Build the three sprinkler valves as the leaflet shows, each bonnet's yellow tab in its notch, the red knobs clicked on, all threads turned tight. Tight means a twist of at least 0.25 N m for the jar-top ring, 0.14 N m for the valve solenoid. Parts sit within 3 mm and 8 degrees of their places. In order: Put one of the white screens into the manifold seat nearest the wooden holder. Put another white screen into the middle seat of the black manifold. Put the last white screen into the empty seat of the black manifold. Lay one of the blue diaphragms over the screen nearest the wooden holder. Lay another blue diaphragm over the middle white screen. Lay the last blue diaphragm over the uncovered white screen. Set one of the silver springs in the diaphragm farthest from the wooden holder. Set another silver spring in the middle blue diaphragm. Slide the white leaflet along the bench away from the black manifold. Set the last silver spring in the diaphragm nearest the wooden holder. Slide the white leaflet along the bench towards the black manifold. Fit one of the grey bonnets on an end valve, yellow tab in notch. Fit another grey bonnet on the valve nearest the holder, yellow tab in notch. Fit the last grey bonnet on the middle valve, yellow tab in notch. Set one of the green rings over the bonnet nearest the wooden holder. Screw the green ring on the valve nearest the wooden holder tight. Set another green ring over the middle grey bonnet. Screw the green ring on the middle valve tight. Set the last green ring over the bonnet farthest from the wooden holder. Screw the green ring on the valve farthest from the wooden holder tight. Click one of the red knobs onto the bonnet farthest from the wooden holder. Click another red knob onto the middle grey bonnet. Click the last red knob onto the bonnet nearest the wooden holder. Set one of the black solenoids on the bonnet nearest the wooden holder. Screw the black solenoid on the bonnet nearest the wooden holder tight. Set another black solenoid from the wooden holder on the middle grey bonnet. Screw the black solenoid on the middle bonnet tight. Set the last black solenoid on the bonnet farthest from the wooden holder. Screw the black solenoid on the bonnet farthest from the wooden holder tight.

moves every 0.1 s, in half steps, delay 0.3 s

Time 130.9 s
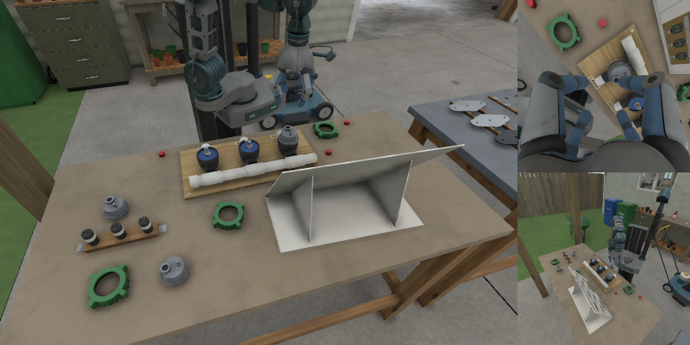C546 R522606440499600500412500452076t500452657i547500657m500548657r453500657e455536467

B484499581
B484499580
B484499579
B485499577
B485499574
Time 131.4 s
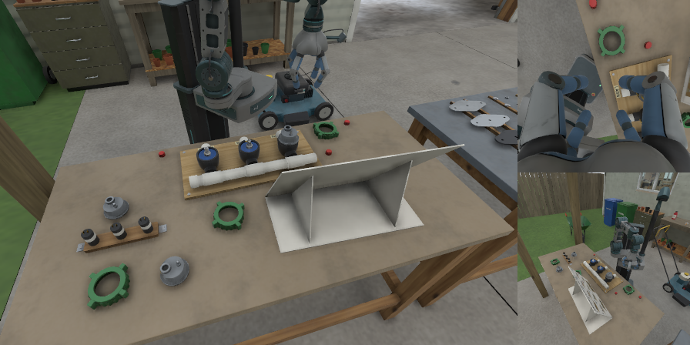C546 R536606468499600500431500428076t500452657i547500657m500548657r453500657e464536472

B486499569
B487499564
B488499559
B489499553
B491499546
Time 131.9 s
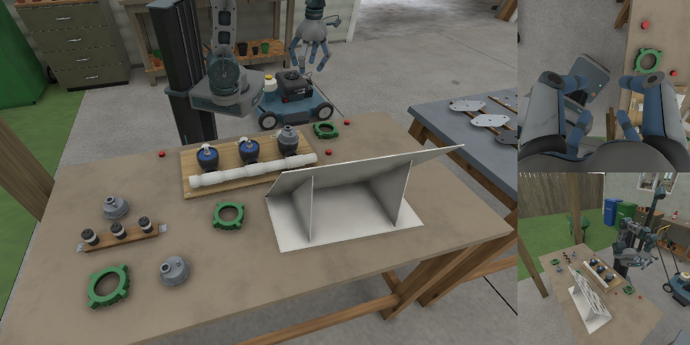C546 R540606496499600500454500411076t500452657i547500657m500548657r453500657e470536480

B493499538
B494499531
B495499523
R499500498 B497499515
R501500497 B498499507
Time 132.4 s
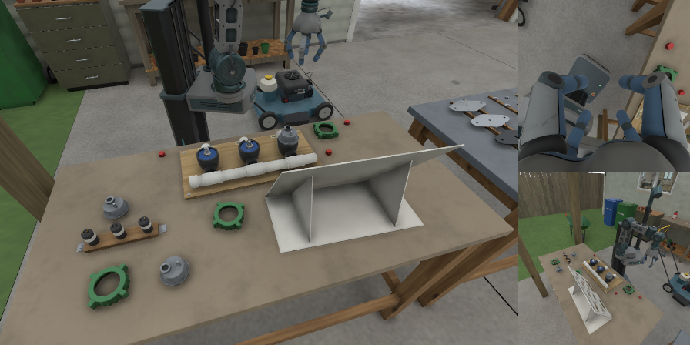C546 R539606514499600500471500404076t500452657i547500657m500548657r453500657e473536486

B495499499
B486500489
B473500478
B461501469
R494498499 B451501462
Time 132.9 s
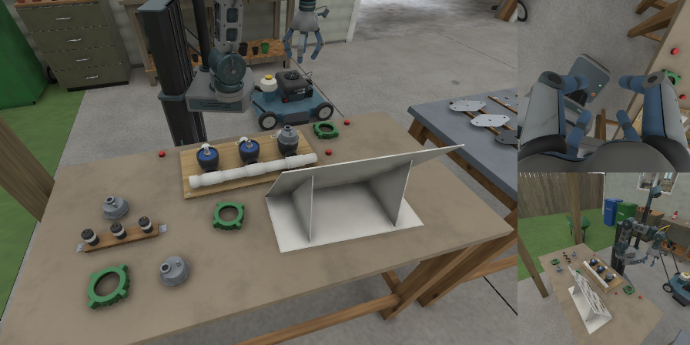C546 R537606518499600500475500403076t500452657i547500657m500548657r453500657e473536488

B444502457
B440502454
B439503454
R500500500500502500500 B441503456
B445502460
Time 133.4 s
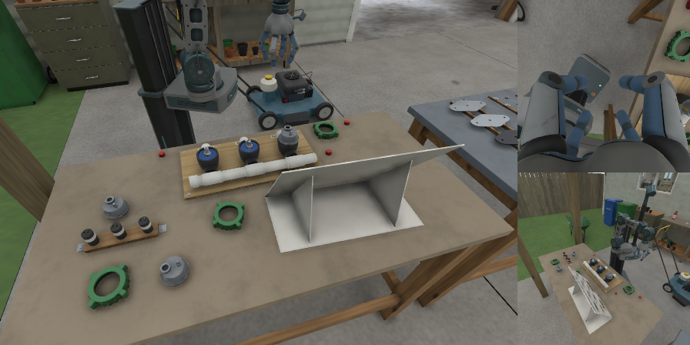C546 R510606509499600500463500407076t500452657i547500657m500548657r453500657e445536488

R503500501 B453502466
B463502472
B474501482
R503502501500498500500 B487501494
hold
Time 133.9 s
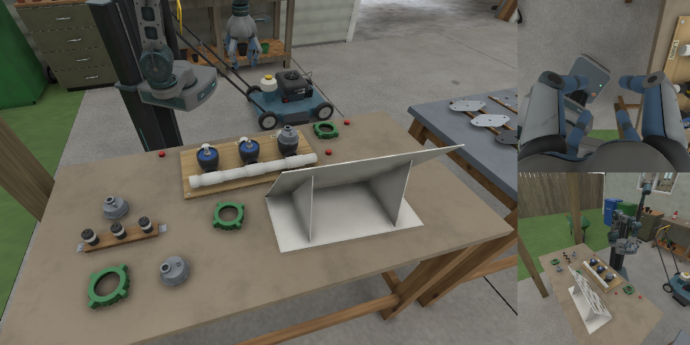C546 R477606504500600500448500414076t500452657i547500657m500548657r453500657e409536493

hold
hold
hold
hold
B500500500
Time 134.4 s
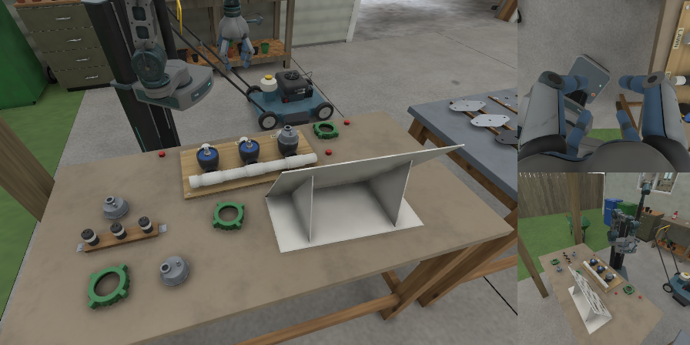C546 R472606504500600500447500415076t500452657i547500657m500548657r453500657e401536495

B502500496
B506500488
B511500477
B516499467
B521499457
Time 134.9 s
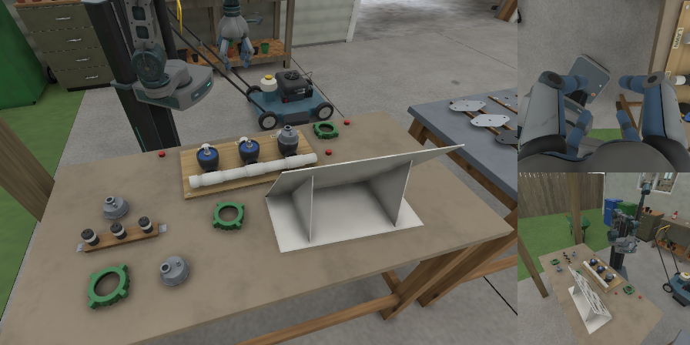C546 R472606504500600500447500415076t500452657i547500657m500548657r453500657e401536495

R501500497 B525499449
B529498441
B533498434
B535498430
B537497427
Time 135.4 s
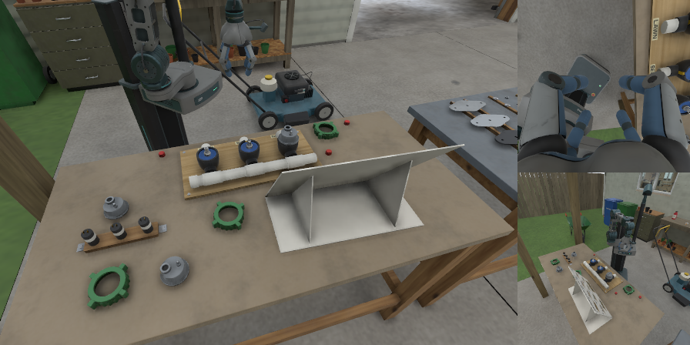C546 R475606486500600500434500424076t500452657i547500657m500548657r453500657e403536489

R497500499 B539497423
B540497423
B539497423
B538497423
B537497427
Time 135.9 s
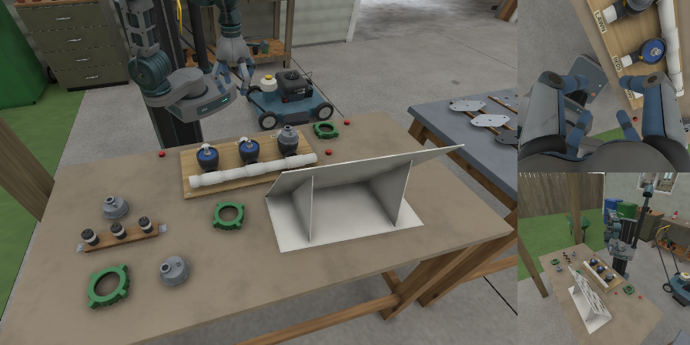C546 R474606452500600500416500446076t500452657i547500657m500548657r453500657e405536476

B535497432
B533498438
B529498445
B525498451
R501500502 B521498460
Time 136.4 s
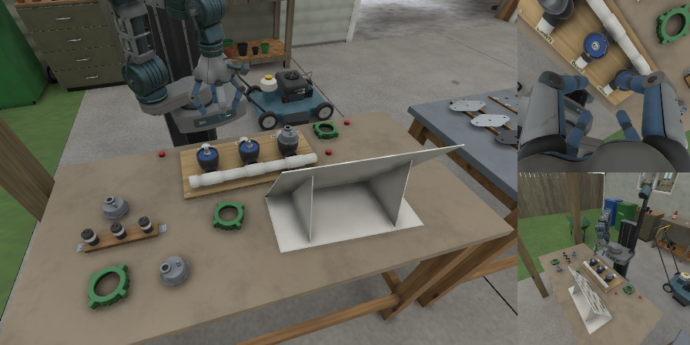C546 R462606420500600500404500472076t500452657i547500657m500548657r453500657e404536462

B516499471
B511499481
B505499489
R501498502
hold
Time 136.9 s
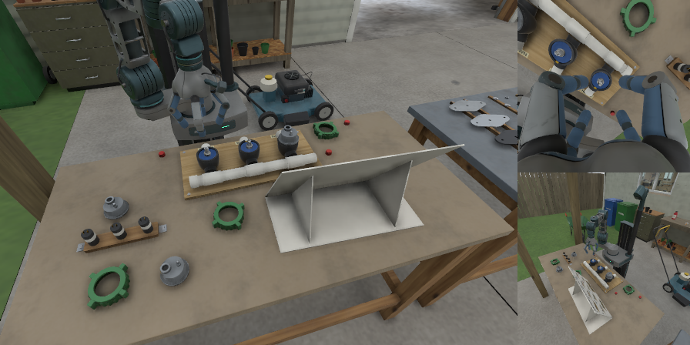C546 R453607403500600501401500487076t500452657i547500657m500548657r453500657e401536453

hold
hold
hold
R488504493500492500500 B500500500
R473512485500484500500
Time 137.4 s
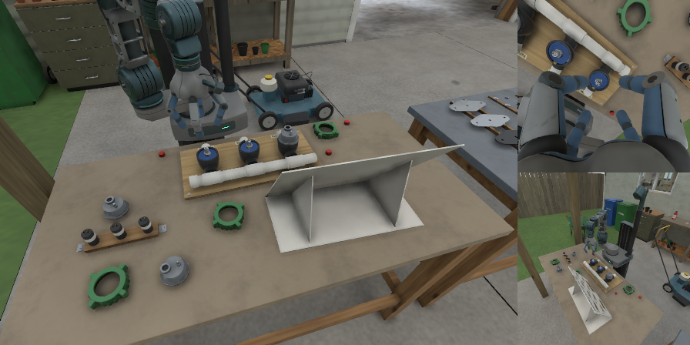C546 R452606402500600500401500489076t500452657i547500657m500548657r453500657e401536452

R452520475500480500500
R436528466500480500500
R425534459500480500500
R416538453500480500500
R412538451498480501500
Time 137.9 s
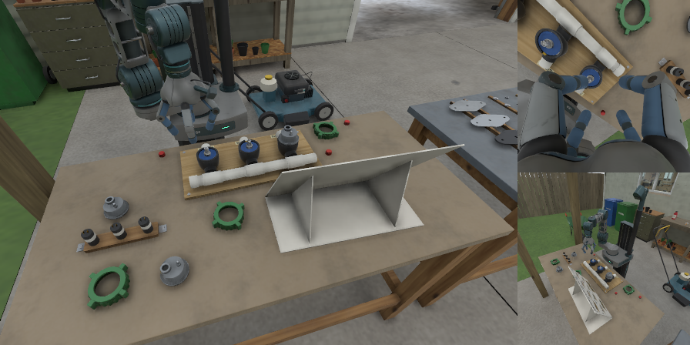C546 R445609398500600501403500477076t500452657i547500657m500548657r453500657e399536453

R412540451498480501500
R413540452497482499500
R413540452497482499500
R413542452498480501500
R415544451498480501500
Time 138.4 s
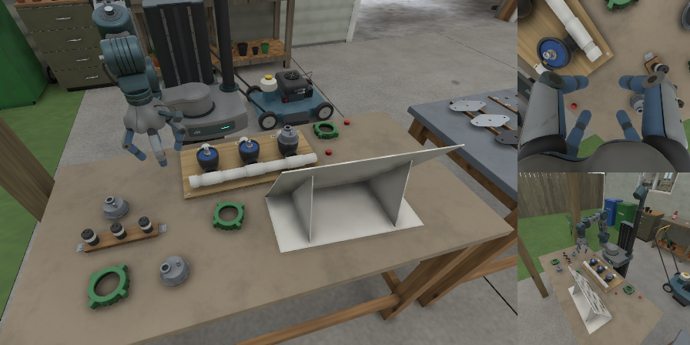C546 R422620386500600501409500459076t500452657i547500657m500548657r453500657e397536451

R415544451498480501500
R416544453498480501500e477528455
R427544460498480501500
R440540468498482501500
R462532475498484501500
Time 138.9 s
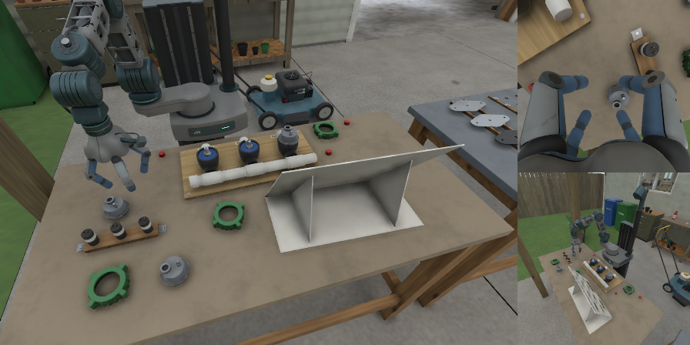C546 R398632373501600501418501443076t500452657i547500657m500548657r453500657e394540441

R478524486498486501500
R491512494498492501500
hold
hold
hold
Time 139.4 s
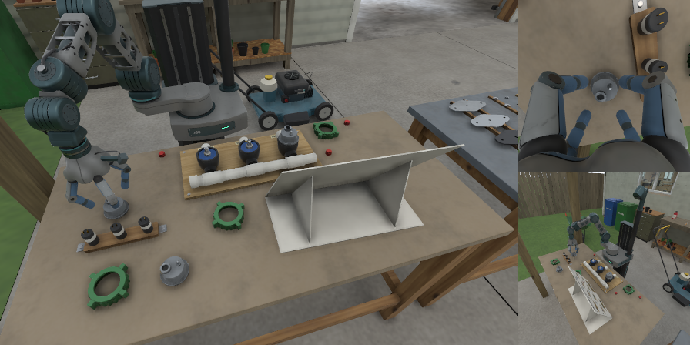C546 R386641366500600500428501431076t500452657i547500657m500548657r453500657e389546432

R500518500t500503500i497500500m500497500r503500500
R500536500i495500499m500495499r505500499
R500546500i497500500m500497500r502500500
R500544500t500503500i495500499m500494499r506500499
R500532500t500499501i501500501m500501501r499500501
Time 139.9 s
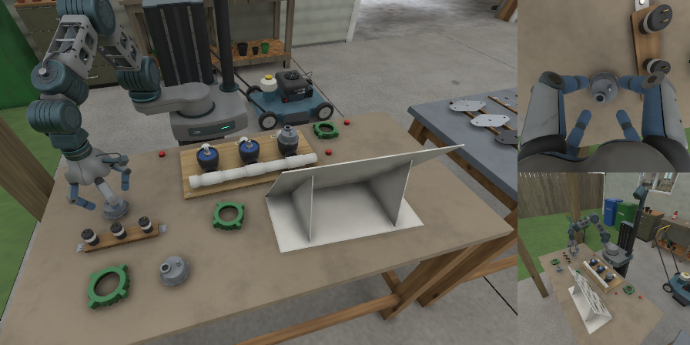C546 R386643366500600500428500431073t500454657i546500657m500546657r454500657e389546431

R500520500t500503499i495500499m500494499r506500499
Rt500499501i502500501m500502501r498500501
hold
Rt500499501
R500500500m500502500
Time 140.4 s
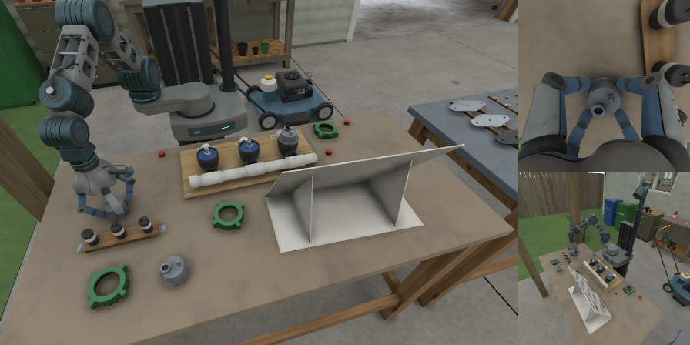C546 R386652366500600500428500431065t500457657i542500656m500541657r459500657e389549427

Rt500507500i494500500m500494500r506500500
Rt500513500i488500500m500488500r512500500
Ri488500500
Rt500504499i495500499m500494499r506500499
Rt500506497i490500496m500489496r510500496
Rt500511495i483500493m500482493r517500493
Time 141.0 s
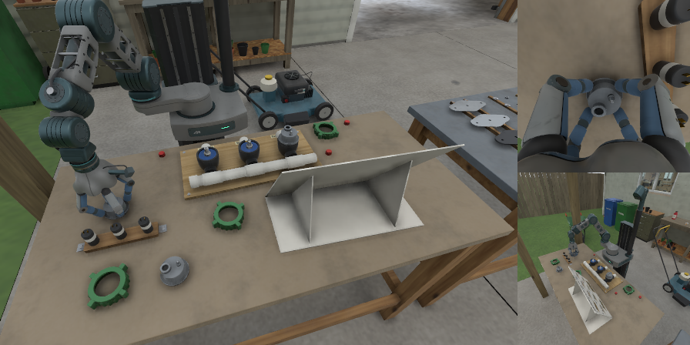C546 R386652366500600500428500431053t500464658i537500657m500537658r464500658e389549427

Rt500512495i482500493m500481492r517500493
Rt500511496m500482493
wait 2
R501486502
R504470502
R518454512500506500500
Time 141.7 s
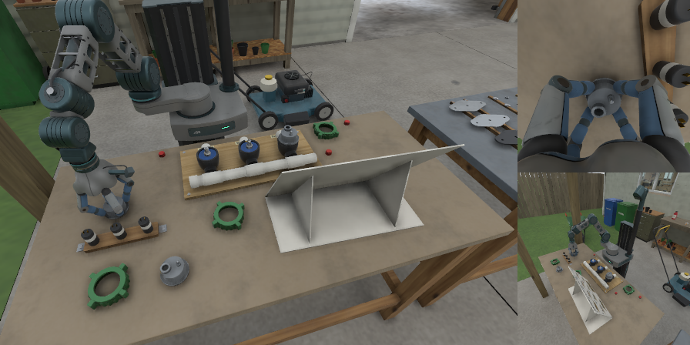C546 R386652366500600500428500431050t500466657i535500657m500535657r466500657e389549427

R536444522500514500500
R555444535500518500500
R568448544500518500500
R576454548500518500500
R579460550502518499500
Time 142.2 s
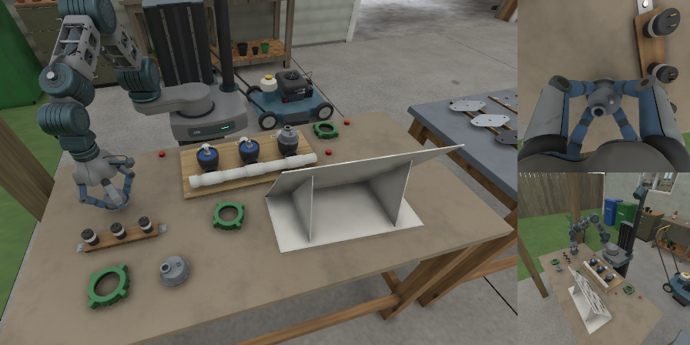C546 R390643369500600500425500434050t500466657i535500657m500535657r466500657e390545433

R580466552503518501500
R580470552502518499500
R582472554502516499500
R583474555502516499500
R584478554502518499500
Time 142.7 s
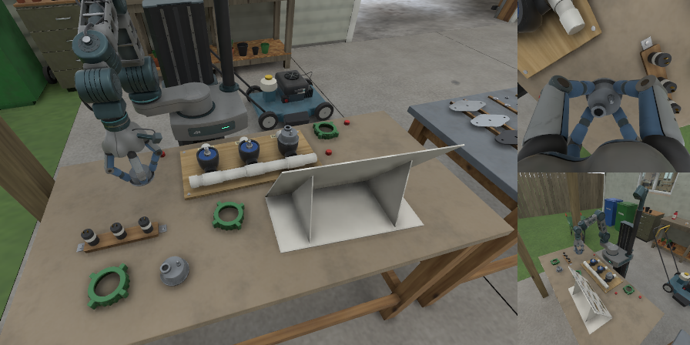C546 R410631381499600499414499448050t500466657i535500657m500535657r466500657e396538447

R584482554502518499500
R584484554502518499500
R583486553502518499500e512502507
R574492546502516499500
R562498543502516499500
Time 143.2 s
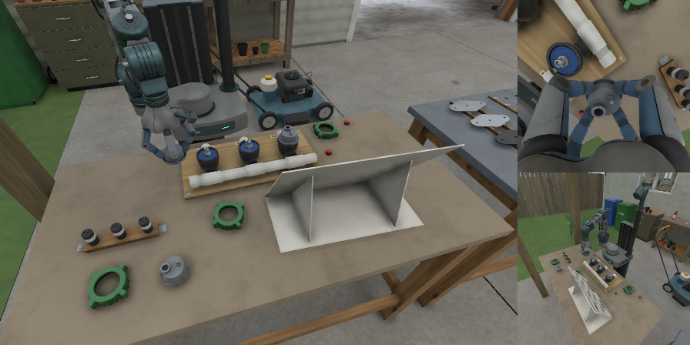C546 R432625396500600499407499463050t500466657i535500657m500535657r466500657e397535455

R544506526502516499500
R524510515502512499500
R510506508499506498500
R504502502499502498500
hold
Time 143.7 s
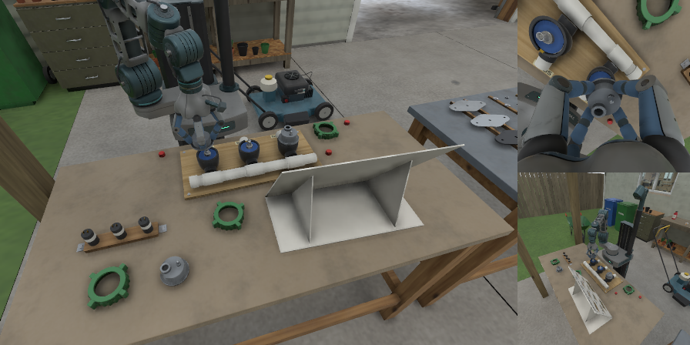C546 R450624408499600500402499479050t500466657i535500657m500535657r466500657e400536454

hold
R500510500
R502524499t500510497m501481493
R502532499
R502532499500502500500
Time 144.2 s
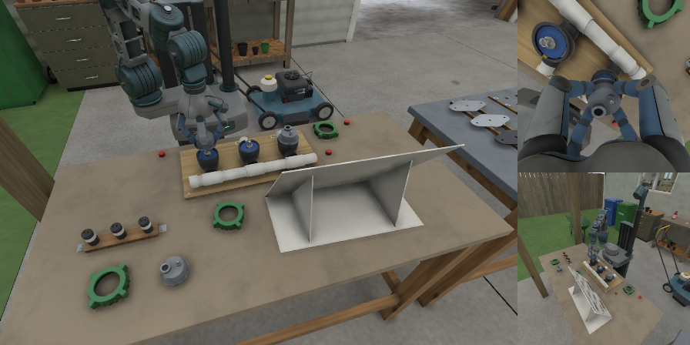C546 R452625409500600500402500482050t500466657i535500657m500535657r466500657e401536454

R500528500
R500522500
R502514499
R500510500
hold
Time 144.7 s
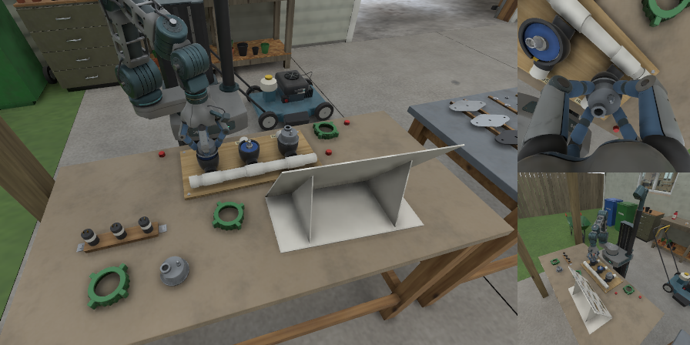C546 R452632409500600500402500483050t500466657i535500657m500535657r466500657e403536452

hold
R500502500
R500498500m501481493
Rm501481493
Rm501481493
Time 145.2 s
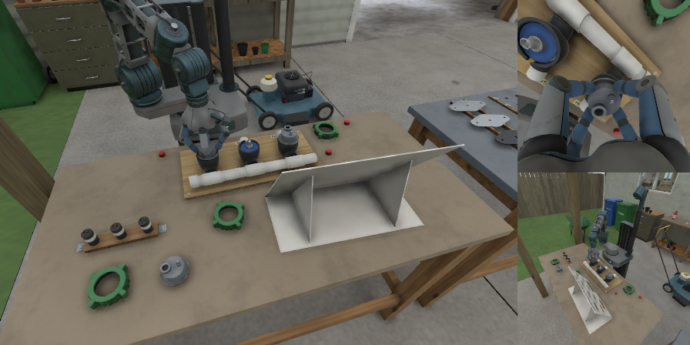C546 R452634408500600500401500483050t500466657i535500657m500535657r466500656e404537451

Rm501481493
Rm501481493
Rm501481493
R500500500500498500500m501481493
R500502500500496500500m501481493
R500504500500494500500m501481492
R500504500500494500500m501481492
R500502500500494500500m502481493r516500495
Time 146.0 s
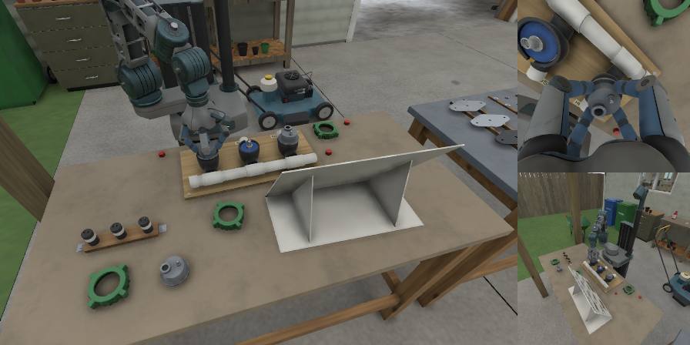C546 R452634408500600500402500482050t500466657i535500657m500535657r466500656e404537451

Rm502481493
R501502502500500500500m502481492
R501502502500504500500m502481492r516500494
R501502502500508500500t500509497m502481492
R501502502500508500500m502481492
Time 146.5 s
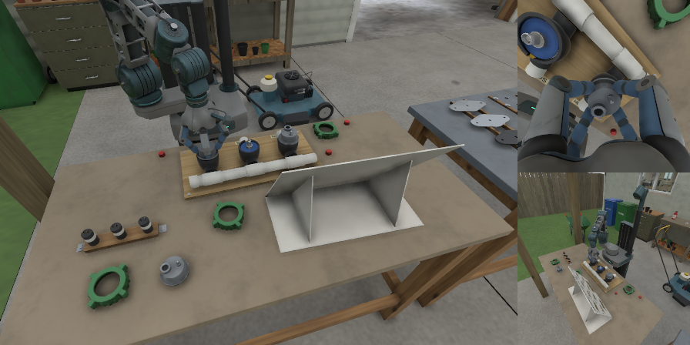C546 R452634408500600500403500478050t500466657i535500657m500535657r466500657e404536451

R502502499500506500500m502481492
R502502499500506500500m502481493
R503502501500506500500m502481493
R503500501500506500500m502481493
R503500501500506500500m502481493
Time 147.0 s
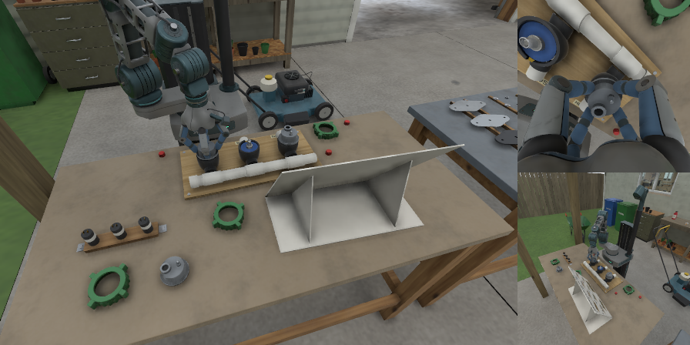C546 R452634408500600500401500483050t500466657i535500657m500535657r466500657e404537451

Rm502481493
R503502501500500500500m502481493
R503502501500496500500m502481493
R503502501499494498500m502481493
R503502501499492498500m502481493
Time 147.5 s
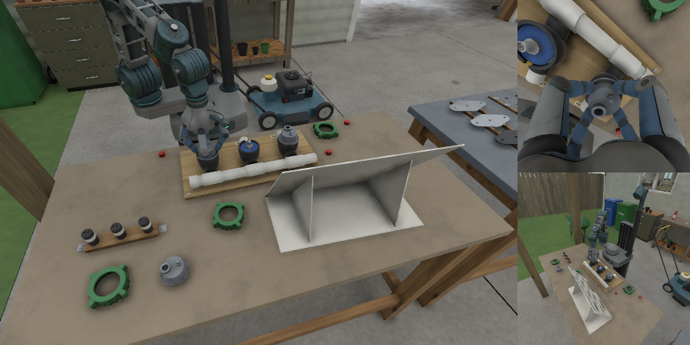C546 R452635408500600500401500488050t500466657i535500657m500535657r466500657e404537451

Rm502481493
Ri482500493m502481493
Rm502481493
Rm502481493
R500500500t500507498i487500495m502486495r512500496
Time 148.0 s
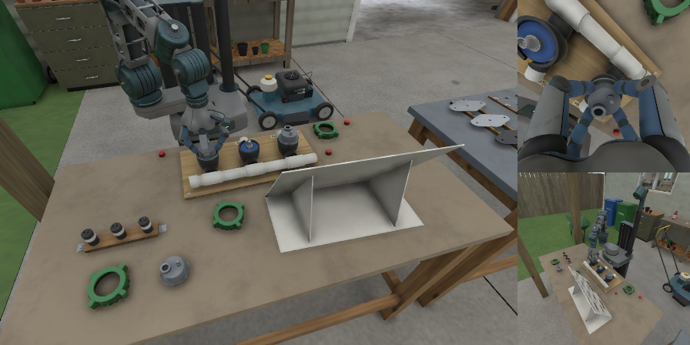C546 R452635408500600500401500483050t500466657i535500657m500535657r466500657e404537451

Rt500502500i495500499m501495499r504500499
R503500501t500499500i501500500m500501500r499500500
Rt500497500i503500500m500503500r497500500
R503496501t500495500i505500500m500505500r495500500
R500486500t500488500i512500500m500511500r487500500
R499474498t500490500i509500500m500512500r489500500
R497456485m500507500r493500500
R497446466500498500500i502500500m500502500
R493458435501488502500m500499500
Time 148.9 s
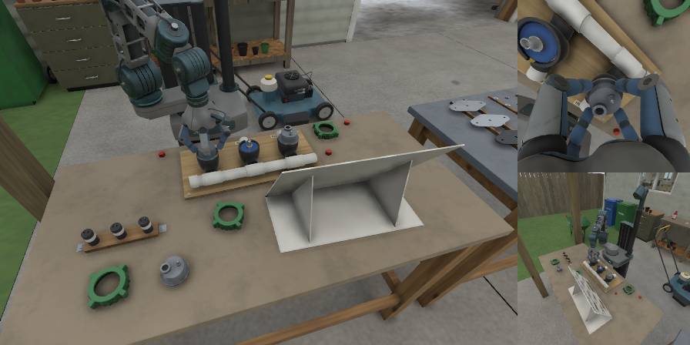C546 R452633408500600500402500483063t500459657i541500657m500541657r460500657e403536452

R489478408501476502500
R488494395501464502500
R486502396500452500500
R487508398498438501500
R488514395497428499500
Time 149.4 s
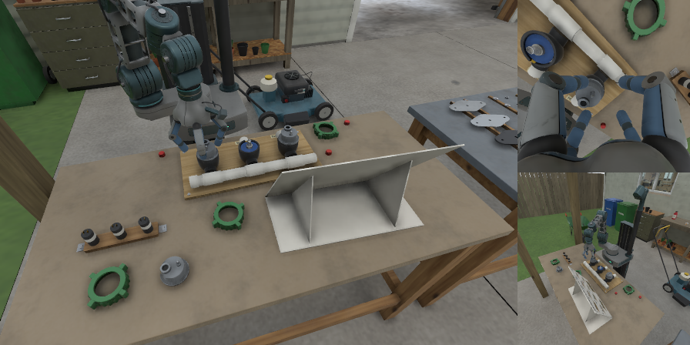C546 R450623396500600500404500474076t500453657i547500657m500548657r453500657e405537447

R488518395497422499500
R486520396498422501500
R489522397498422501500e524540424
R489524397498422501500e521546423
R487526398497422499500
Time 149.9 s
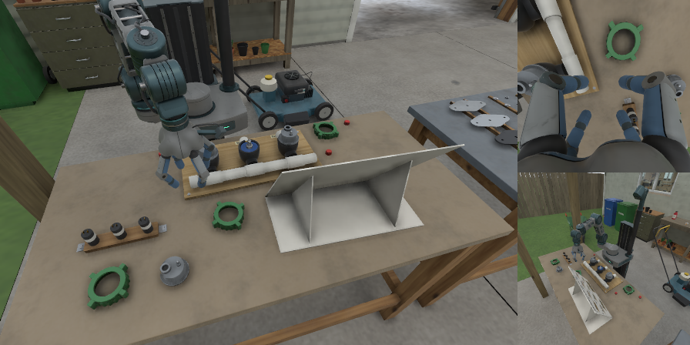C546 R447625368500600501434501425076t500453657i547500657m500548657r453500657e412542428

R487528398497424499500
R490532399497426499500
R489532401498432501500
R490532413498442501500
R493532428497452499500
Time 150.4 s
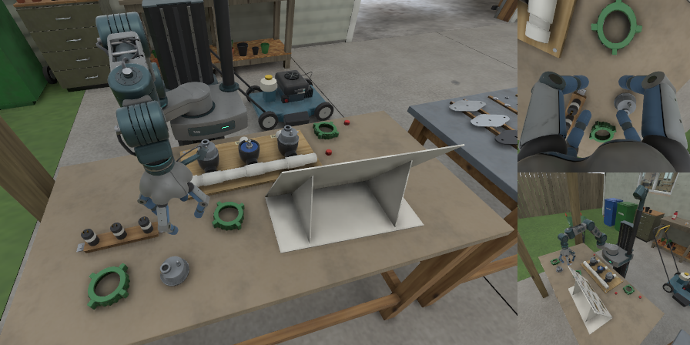C546 R443631340500600501501501400076t500453657i547500657m500548657r453500657e418554406

R495528450497464499500
R498522472498476501500
R499512488498488501500
hold
R499500498497500499500
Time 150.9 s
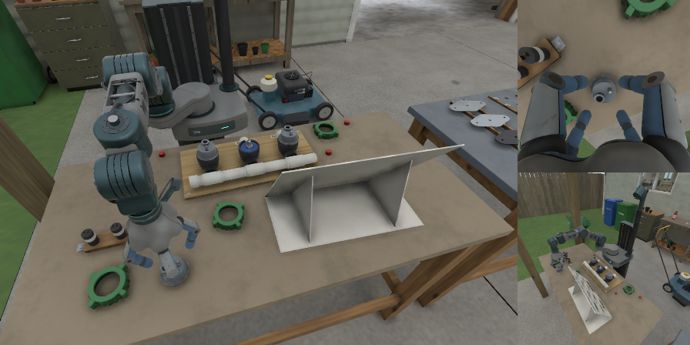C546 R441639319500600501549501413076t500453657i547500657m500548657r453500657e423567388

hold
hold
R500518500
R500536500t500503499i495500499m500494499r506500499
R500546500t500503500i497500500m500497500r503500500e498520494
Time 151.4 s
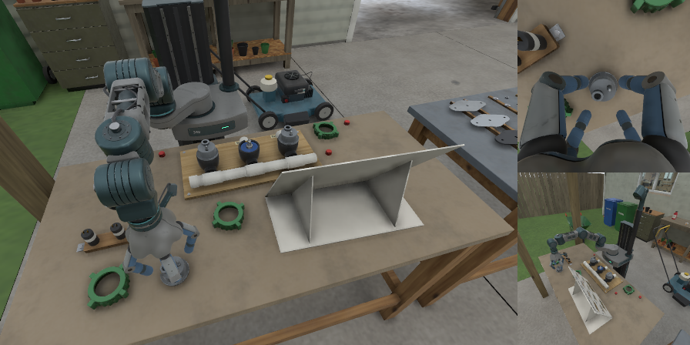C546 R440641318500600500554500416076t500453657i547500657m500548657r453500657e423569387

R500544500t500504500i493500499m500493499r507500499e498522494
R499532498t500499501i501500501m500500501r499500501e498516497
R500520500t500500501i501500501
R500508500
Rm500501500r499500500
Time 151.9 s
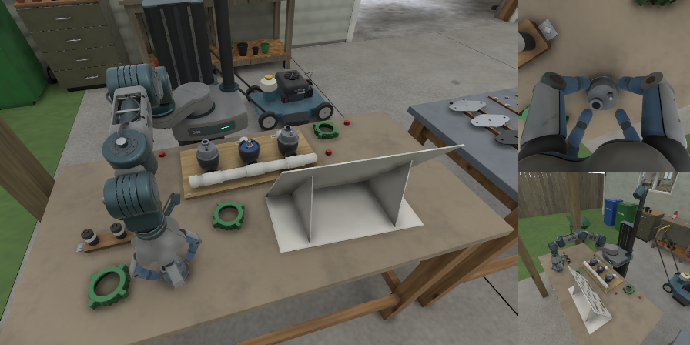C546 R440650318500600500554500416069t500456657i544500657m500544657r457500657e423572387

R500500500
hold
Rt500507500i494500500m500493500r506500500
Rt500513500i488500500m500488500r512500500
Ri488500500m500488500r512500500
Rt500504499i494500499m500494499r506500499
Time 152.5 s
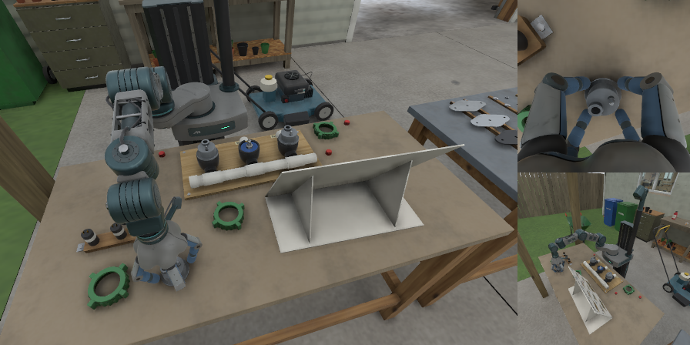C546 R440652317500600500554500416069t500456658i544500658m500544658r456500657e423573386

Rt500507497i490500496m500489496r511500496
Rt500512495i484500493m500482493r517500493
Ri484500493m500482492r518500493
Ri484500494m500482493
hold
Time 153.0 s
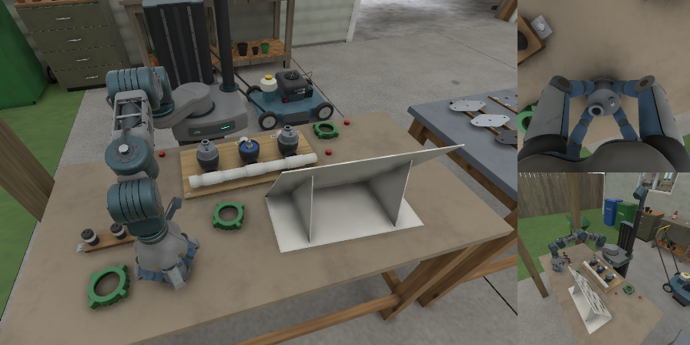C546 R440652317500600500554500416050t500466657i534500657m500535658r465500657e423573386

hold
R501484502
R502468506
R511456527500508500500
R521450549500516500500
R532448570500526500500
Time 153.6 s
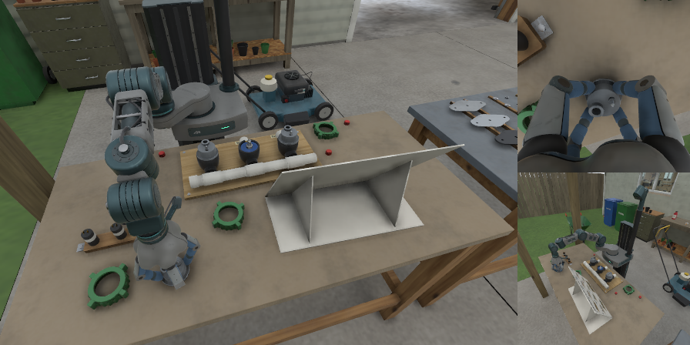C546 R440651318500600500554500416049t500466657i534500657m500535657r465500657e423573386

R539452584501534502500
R542460592503542501500
R542466595502548499500
R543470596502550499500e493460569
R544472598502552499500e494464567
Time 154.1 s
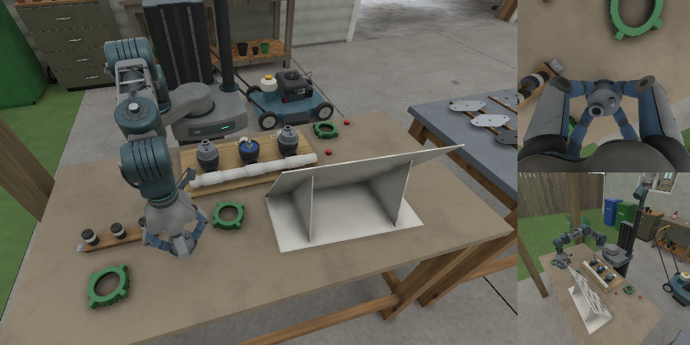C546 R447639332499600499537499407049t500466657i533500657m500535657r465500657e423560399

R544474598502552499500e495466564
R544476598503552501500e497470560
R544480598503552501500
R546482597502552499500
R546482597502552499500
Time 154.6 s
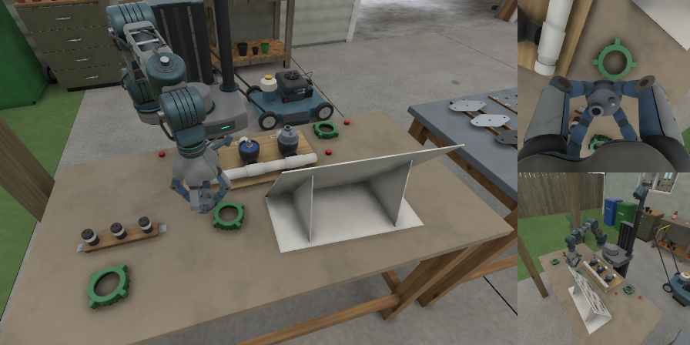C546 R459631358500600499492499400049t500466657i533500657m500535657r465500657e421548418

R544484598502552499500
R545486600502550499500
R545486600503550501500
R547488599503550501500
R544494595502546499500
